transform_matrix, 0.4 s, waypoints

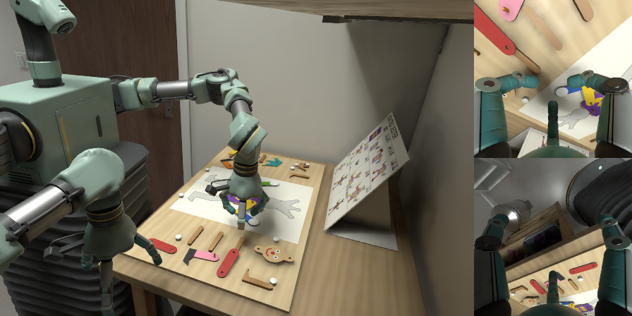R 331 -249 69, 0 0 -100, -37 93 0, 142, tips 0 -82 147, 71 41 147, -71 41 147. L 526 19 60, -2 6 -100, -93 37 4, 48, tips 0 32 133, 28 -16 133, -28 -16 133. Base. Camera 639 -608 547, -19 88 -44, 97 23 4
right matrix: -0.931 -0.366 0.002 0.331 -0.366 0.931 0.005 -0.249 -0.003 0.004 -1.000 0.069; gripper: 0.142; thumb: 0.000 -0.082 0.147; index: 0.071 0.041 0.147; middle: -0.071 0.041 0.147
left matrix: -0.373 -0.927 -0.017 0.526 -0.926 0.372 0.060 0.019 -0.050 0.039 -0.998 0.060; gripper: 0.048; thumb: 0.000 0.032 0.133; index: 0.028 -0.016 0.133; middle: -0.028 -0.016 0.133
base: 0.000 0.000 0.000

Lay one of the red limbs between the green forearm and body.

right matrix: -0.931 -0.366 0.002 0.331 -0.366 0.931 0.004 -0.249 -0.003 0.003 -1.000 0.070
left matrix: -0.224 -0.974 0.018 0.523 -0.970 0.224 0.089 -0.107 -0.091 0.003 -0.996 0.047; thumb: 0.000 0.033 0.133; index: 0.028 -0.016 0.132; middle: -0.028 -0.016 0.132
